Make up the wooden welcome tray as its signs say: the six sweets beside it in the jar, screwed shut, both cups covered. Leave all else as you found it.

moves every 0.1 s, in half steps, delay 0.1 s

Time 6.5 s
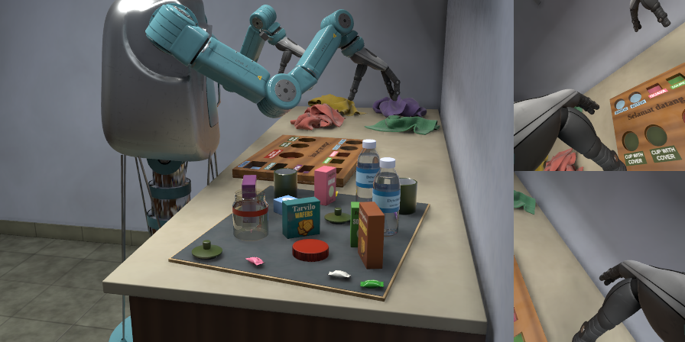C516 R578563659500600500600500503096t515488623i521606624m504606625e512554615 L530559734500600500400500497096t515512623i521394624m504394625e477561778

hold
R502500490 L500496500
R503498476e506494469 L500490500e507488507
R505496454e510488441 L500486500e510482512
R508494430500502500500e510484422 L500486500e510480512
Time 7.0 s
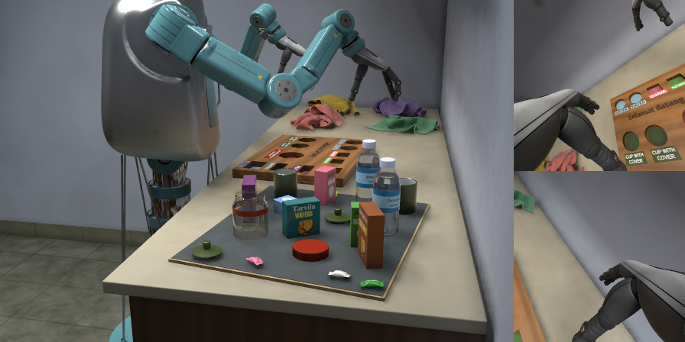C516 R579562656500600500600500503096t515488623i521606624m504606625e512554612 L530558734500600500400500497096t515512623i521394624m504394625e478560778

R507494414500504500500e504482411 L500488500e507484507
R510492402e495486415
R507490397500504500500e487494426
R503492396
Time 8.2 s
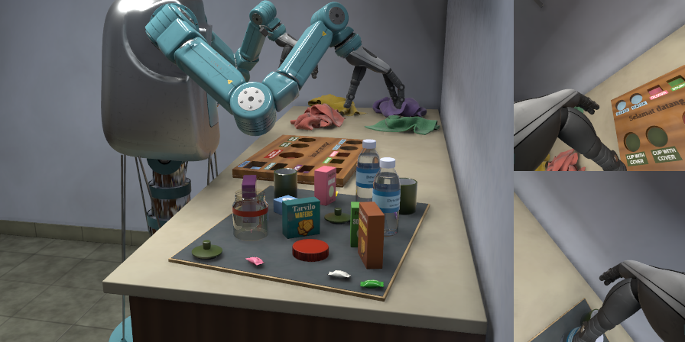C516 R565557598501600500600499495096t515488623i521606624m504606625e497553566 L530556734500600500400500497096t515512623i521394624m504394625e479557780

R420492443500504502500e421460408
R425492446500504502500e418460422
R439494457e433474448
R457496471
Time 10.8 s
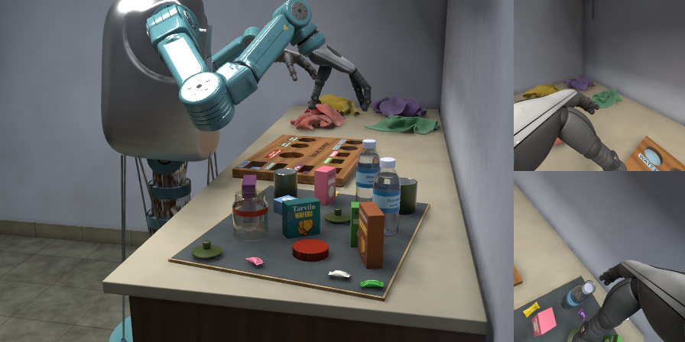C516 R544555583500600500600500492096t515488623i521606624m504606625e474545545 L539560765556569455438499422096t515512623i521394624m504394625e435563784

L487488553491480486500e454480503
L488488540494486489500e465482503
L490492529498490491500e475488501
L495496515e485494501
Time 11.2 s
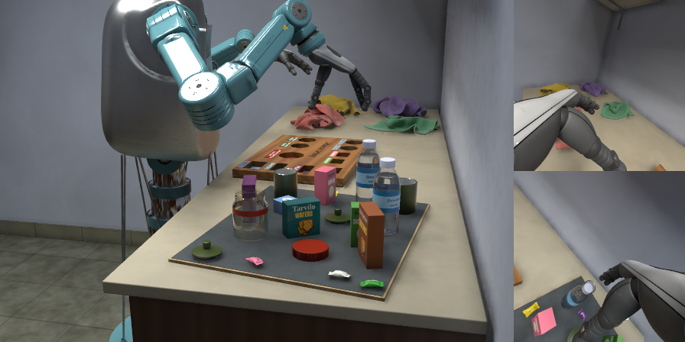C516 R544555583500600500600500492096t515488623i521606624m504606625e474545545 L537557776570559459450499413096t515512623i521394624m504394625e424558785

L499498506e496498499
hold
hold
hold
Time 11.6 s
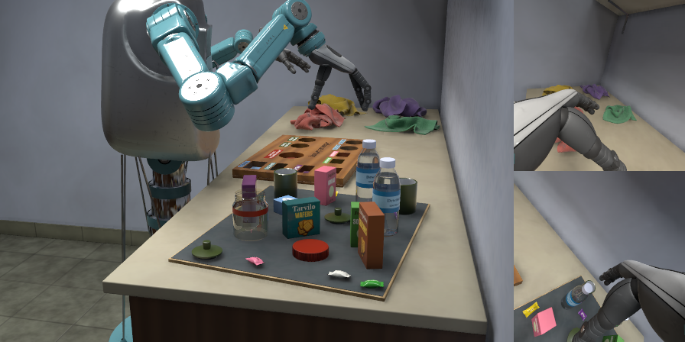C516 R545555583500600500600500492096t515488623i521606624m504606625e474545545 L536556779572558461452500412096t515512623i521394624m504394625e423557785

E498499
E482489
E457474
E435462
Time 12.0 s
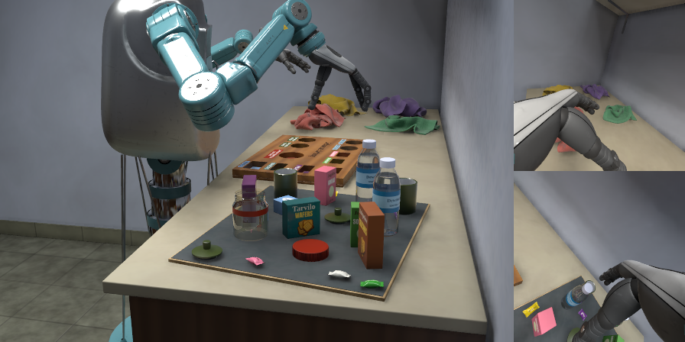C516 R545555583500600500600500492096t515488623i521606624m504606625e474545545 L536557778572558461452500412096t515512623i521394624m504394625e423557785

E432460
E451471
hold
hold
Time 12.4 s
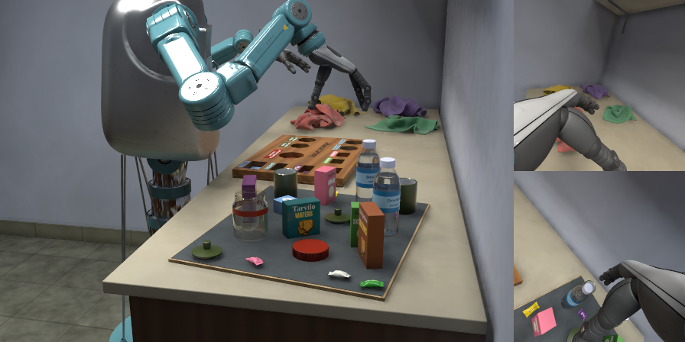C516 R545555583500600500600500492096t515488623i521606624m504606625e474545545 L536557778572558461452500412096t515512623i521394624m504394625e423557785

hold
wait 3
E499500
E484500
E458500
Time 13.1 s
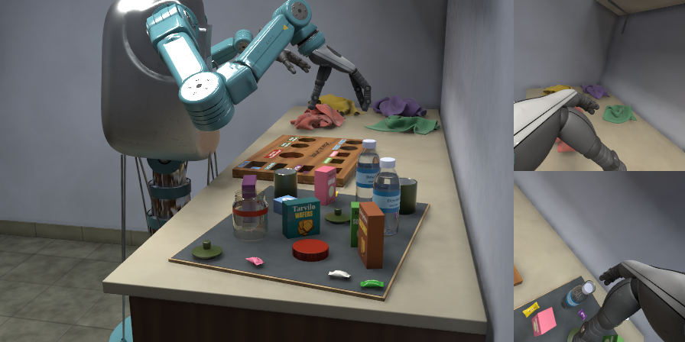C516 R545555583500600500600500492096t515488623i521606624m504606625e474545545 L536557778572558461452500412096t515512623i521394624m504394625e423557785

E433500
E425500
E441500
hold
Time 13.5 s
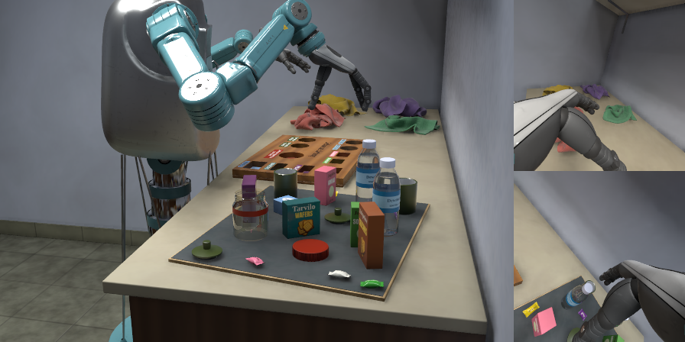C516 R545555583500600500600500492096t515488623i521606624m504606625e474545545 L536557778572558461452500412096t515512623i521394624m504394625e423557785

hold
hold
hold
hold
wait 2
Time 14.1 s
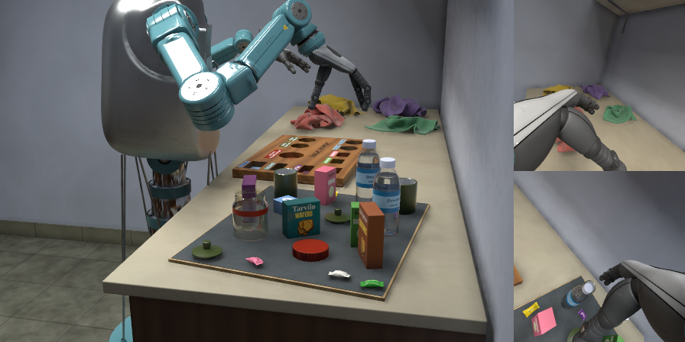C516 R545555583500600500600500492096t515488623i522605624m504606625e474545545 L536557778572558461452500412096t515512623i521394624m504394625e423557785

hold
Ri501500500
Ri502500500m501500500
Ri502500500m502500500
Rm502500500
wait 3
R501500497
R503504483
R503508465t500502501i500494501m500497500
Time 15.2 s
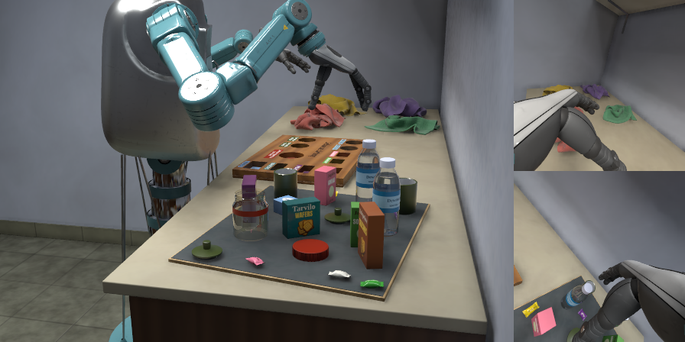C516 R545555583500600500600500492096t515488623i523606624m506606625e474545545 L536557778572558461452500412096t515512623i521394624m504394625e423557785

R505514439500502500500t500508501i500489501m500492500
R508516418t500512501i501486500m500488500
R510520403500502500500t500513501i501488500m500488500
R511520396500504500500i500495500m500488500
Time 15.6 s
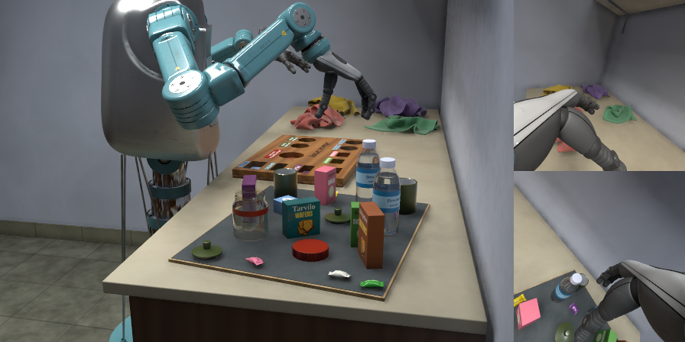C516 R546558569500600500600500492082t515496624i524591625m506596625e466544541 L536556778572558461452500412096t515512623i521394624m504394625e423557785

R511522392i500496500m500495500
R511522392t500503498m500495500
R512526394499502498500t500499500i500497500
R512532398499504498500t500514500i499491500m500489499
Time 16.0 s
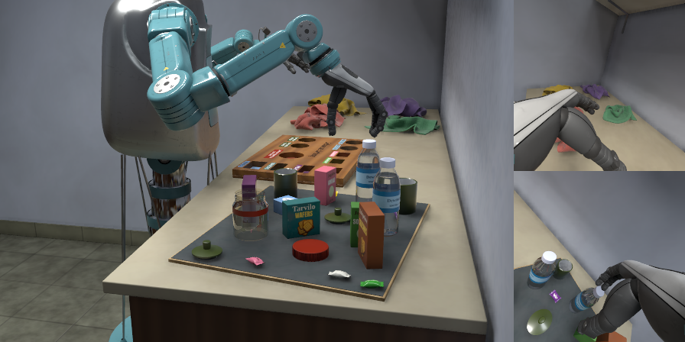C516 R548563546500600501599500490067t515505625i524586625m506587625e460544540 L536557778572558461452500412096t515512623i521394624m504394625e423557785

R510550408t500503500i500500501m500499500
R508570422498504501500t500510499i500496500m500496499
R505584448t500496499i500504499m500504500
R503586474i500503499
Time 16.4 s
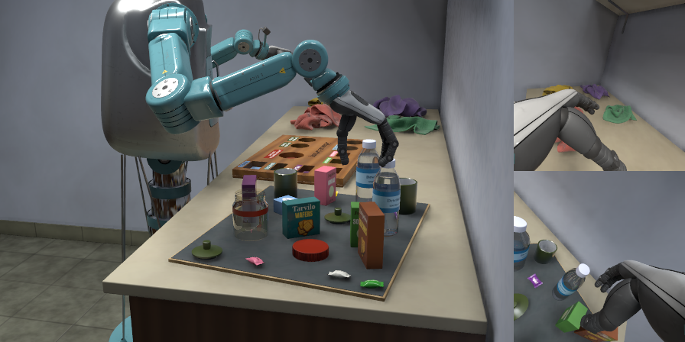C516 R550574528500600501599500487054t515513625i524582626m506582625e459545541 L536557778572558461452500412096t515512623i521394624m504394625e423557785

R500570491i500504500
R501548497t500498500
R500526500
hold
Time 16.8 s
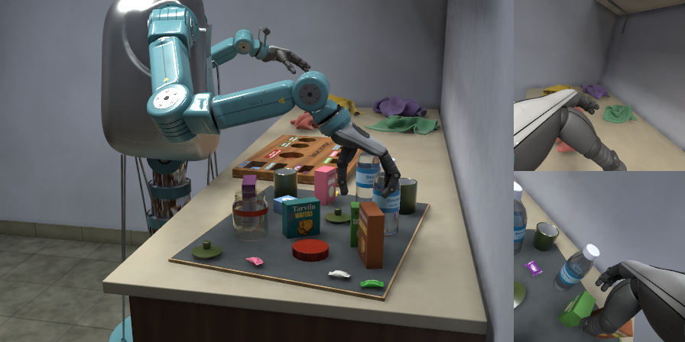C516 R551588526500600500599501487063t515508624i524586625m506585625e458551543 L536557778572558461452500412096t515512623i521394624m504394625e423557785

hold
R501498502500502500500
hold
hold
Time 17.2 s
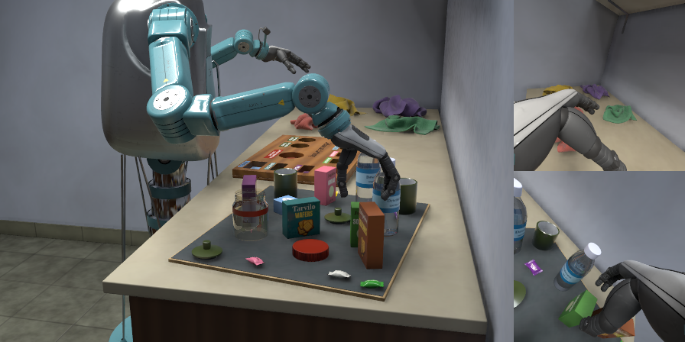C516 R551588526500600500599500486063t515508624i524586625m506585625e458551544 L536556778572558461452500412096t515512623i521394624m504394625e423557785

R500514500500498500500
R500528500
R498540501
R498544501
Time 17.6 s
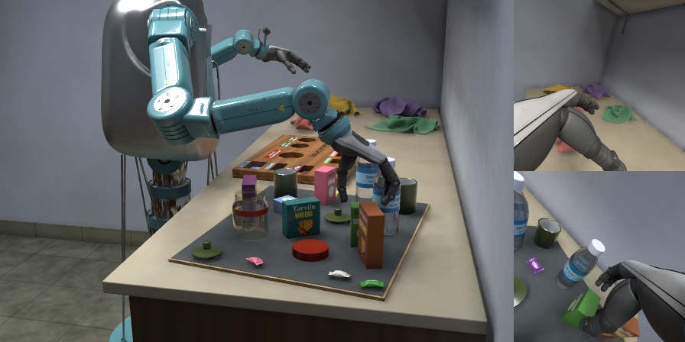C516 R551592526500600500599500487063t515508624i524586625m506585625e458552544 L536557778572558461452500412096t515512623i521394624m504394625e423557785

R500538500
R500524500
R500510500
hold
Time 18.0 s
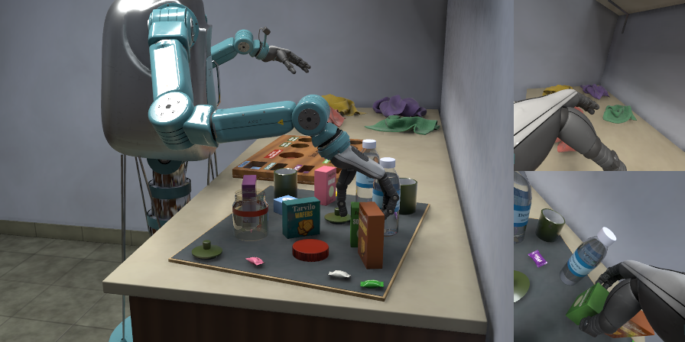C516 R550598526500600500599501487063t515508624i524586625m506585625e458555546 L536557778572558461452500412096t515512623i521394624m504394625e423557785

hold
Rt500504500i500497500m500497500
Rt500506500i500495500m500495500
Ri500495500
Rt500505500i500495500m500495500
Rt500504500i500495500m500495500
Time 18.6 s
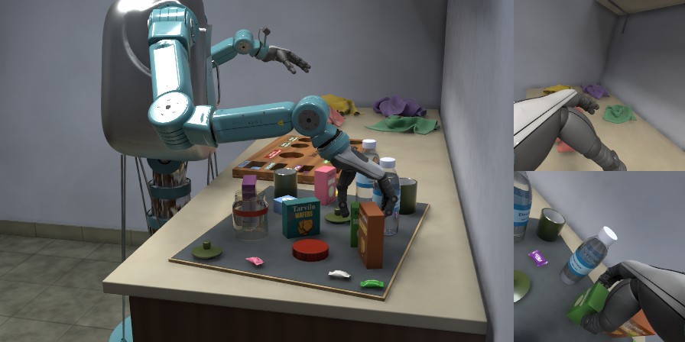C516 R550599526500600500599500487054t515513624i524582625m506581625e458555546 L536557778572558461452500412096t515512623i521394624m504394625e423557785

Rt500504500i500495500m500495500
Rt500504500i500495500m500496500
Rt500499500i500495500m500501500
Rt500502500i500499500m500499500
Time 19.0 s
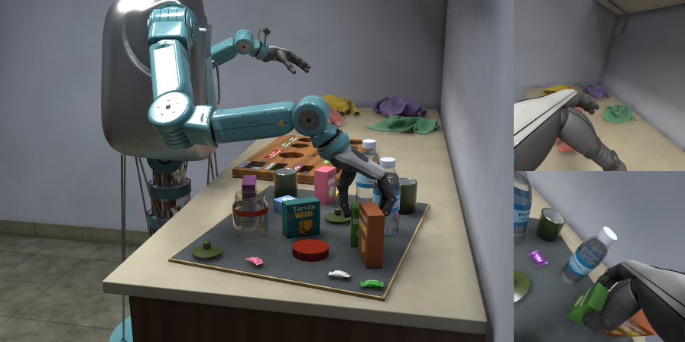C516 R550599526500600500599500487046t515516624i524576625m506576625e458555546 L536557778572558461452500412096t515512623i521394624m504394625e423557785

Rt500507499i500498499m500497499
Rt501512498i500497499m500495499
hold
R500498500i499495500m500495499
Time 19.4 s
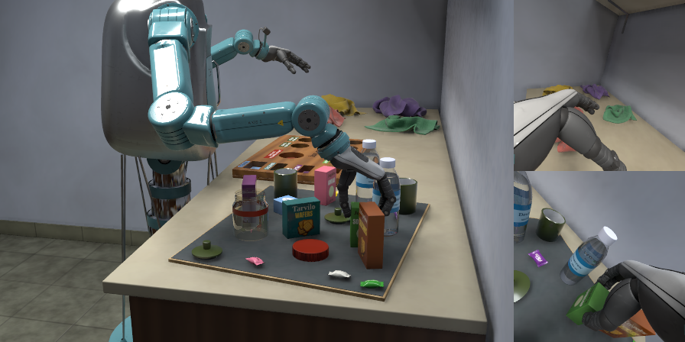C516 R550599526500600500599500487044t515517624i524576625m506576625e458555546 L536557778572558461452500412096t515512623i521394624m504394625e423557785

R500488500t500510499i499494500m500494499
R502474499
R502464499
R500462500
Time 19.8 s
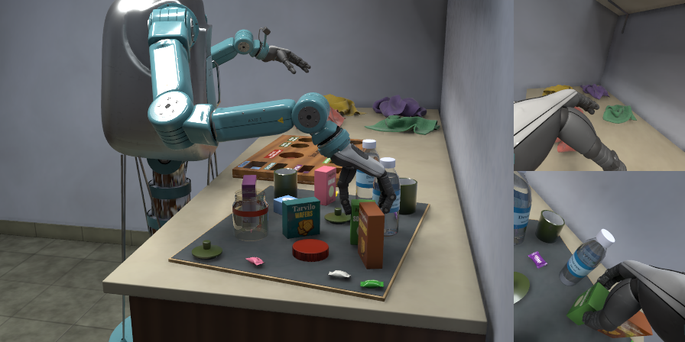C516 R550596526500600500599500487043t515517624i524575626m506575625e458554546 L536557778572558461452500412096t515512623i521394624m504394625e423557785

R500474500
hold
hold
hold
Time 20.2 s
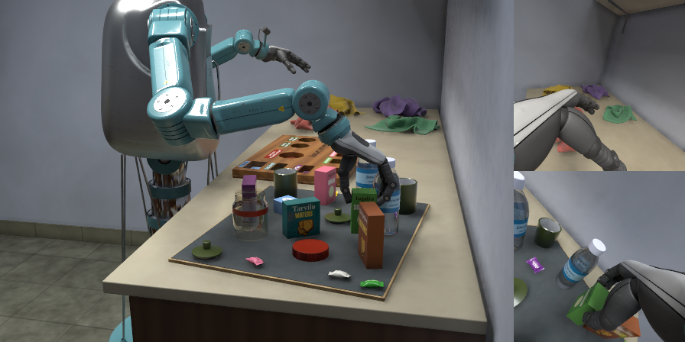C516 R551591526500600500599500487043t515517624i524575626m506575625e458552544 L536557778572558461452500412096t515512623i521394624m504394625e423557785

R500482500500498500500
R500462500500494500500
R498434501500490500500
R498416505500486500500
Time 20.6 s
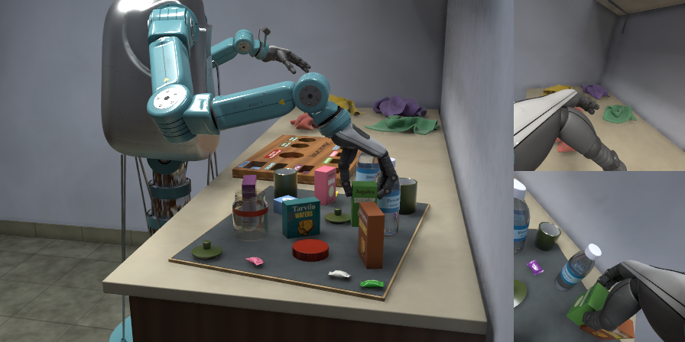C516 R551586526499600500600501490043t515517624i524575626m506575625e458551543 L536557778572558461452500412096t515512623i521394624m504394625e423557785

R496408522500484500500
R490414543500482500500
R483440569500478500500
R479468589502478499500
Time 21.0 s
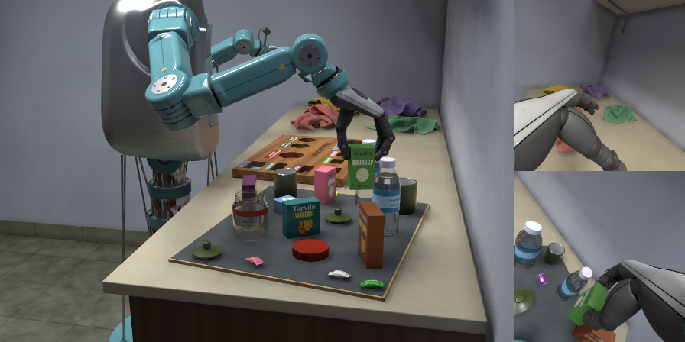C516 R549568532500600499600500502043t515517624i524575626m506575625e459544540 L536557778572558461452500412096t515512623i521394624m504394625e423557785

R478492598503476501500
R477506601501476502500
R478514605501474502500e495528512
R480514604503474501500
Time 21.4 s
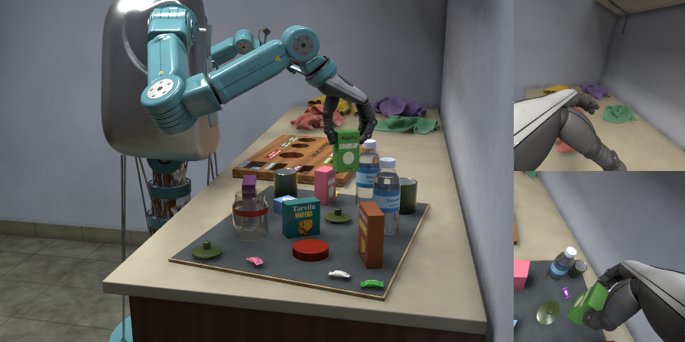C516 R544567553500600500598501520043t515517624i524575626m506575625e456546541 L536557778572558461452500412096t515512623i521394624m504394625e423557785

R486512603503474501500
R488510602502472499500
R491510603502472499500
R493512602503472501500
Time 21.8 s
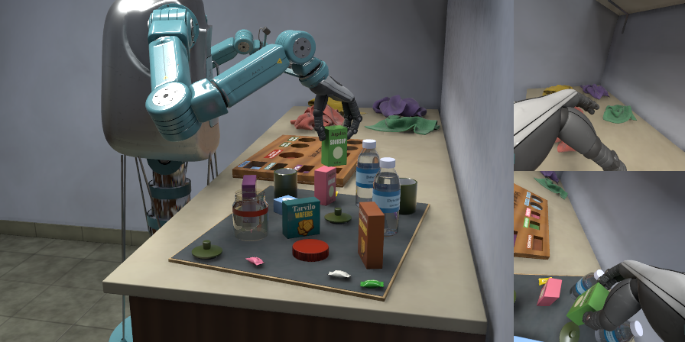C516 R541569575500600500592500539043t515517624i524575626m506575625e458550543 L536556778572558461452500412096t515512623i521394624m504394625e423558785

R497512602501472502500
R500512603500472500500
R503512601502472499500e554530536
R506512602503472501500e558536545
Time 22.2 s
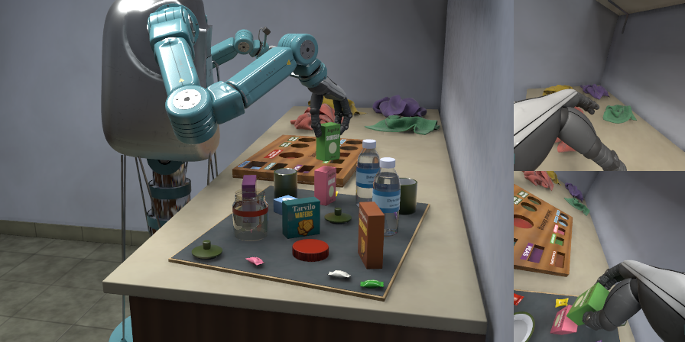C516 R541572597499600500582501557043t515517624i524575626m506575625e466552546 L536557778572558461452500412096t515512623i521394624m504394625e423558785

R511510602503472501500e563532551
R512510601500474500500e563530556
R515512602500474500500
R516512604502474499500
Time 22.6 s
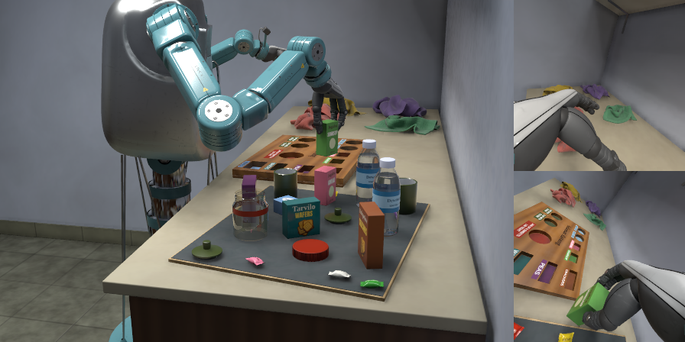C516 R543575618499600500569501572043t515517624i524575626m506575625e479559556 L536557778572558461452500412096t515512623i521394624m504394625e423558785

R520512604502474499500 L500500500499500498500
R524510602502474499500
R527510603500476500500
R530512601500478500500
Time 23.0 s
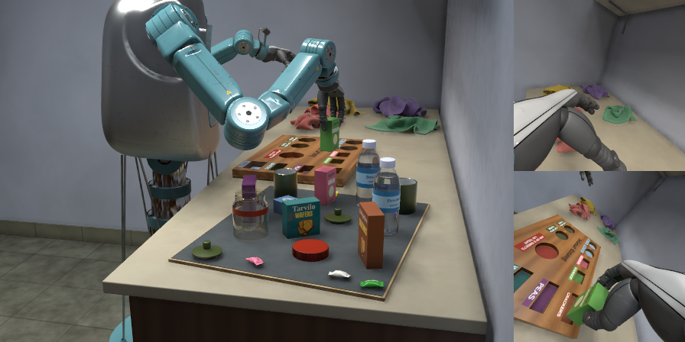C516 R547577640498600500554501584043t515517624i524575626m506575625e492562571 L536557778572557461452500412096t515512623i521394624m504394625e423558785

R530516601502478499500
R531522598502480499500
R527538585502482499500
R522552567500486500500
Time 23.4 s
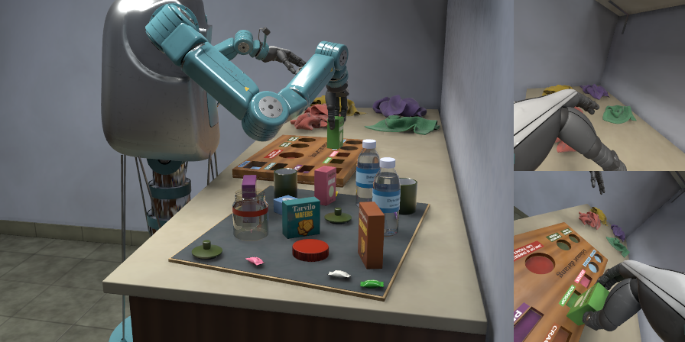C516 R554582662498600500541501591043t515517624i524575626m506575625e503562588 L536557778572557461452500412096t515512623i521394624m504394625e423558785

R512554538502490499500
R504542513502494499500t502510499m500495499
R500524500
hold
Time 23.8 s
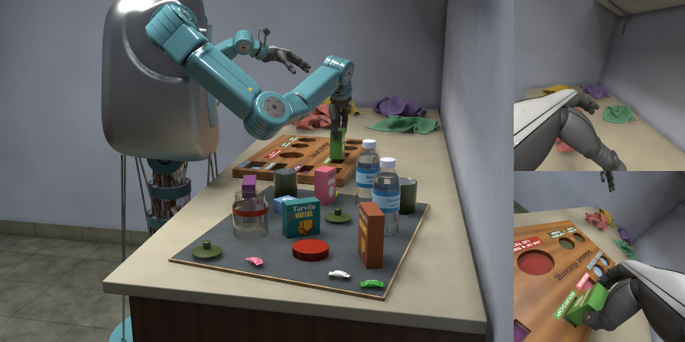C516 R556592669498600500534501594043t516517624i524575626m506575625e504563596 L536557778572557461452500412096t515512623i521394624m504394625e423558785

hold
hold
R500508500
R500516500499498498500
R500522500
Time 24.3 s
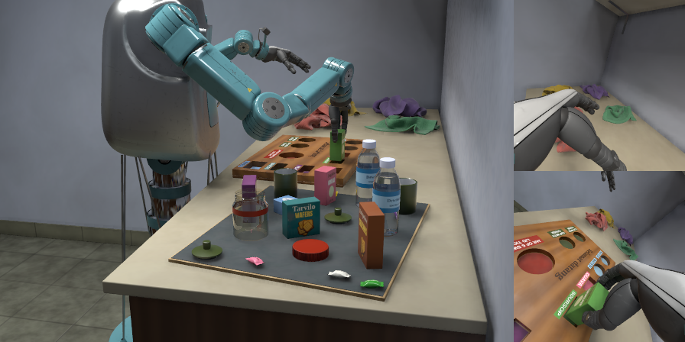C516 R556593669498600500534500594043t516517624i524575626m506575625e503564596 L536557778572557461452500412096t515512623i521394624m504394625e423558785

R500522500t500510499i500495499
R500520500
R500514500
R500508500
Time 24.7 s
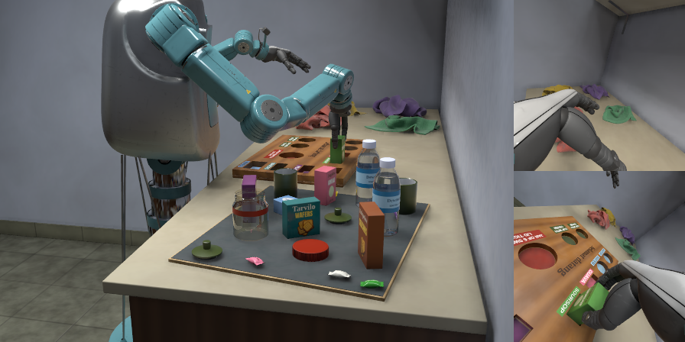C516 R556597668499600500533501594043t516517625i524575626m506575625e502565596 L536557778572557461452500412096t515512623i521394624m504394625e423558785

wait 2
R500500500t500508499i499496499m500497499
Rt500503500i500499500m500499500
Rt500499500i500501500m500501500
Rt500499500i500501500m500501500
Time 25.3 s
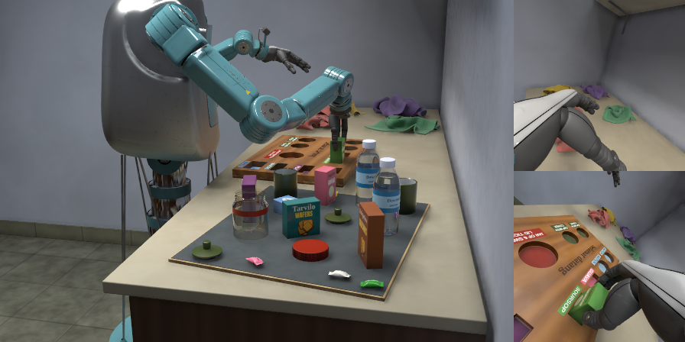C516 R556598669499600500533501594044t516517625i524575625m506576625e502565596 L536557778572557461452500412096t515512623i521394624m504394625e423558785

Rt500498500i500502500m500502500
Rt500498500i500502500m500502500
Rt500495500i500506500m500505500
Rm500505500
Rt499497500m500504500
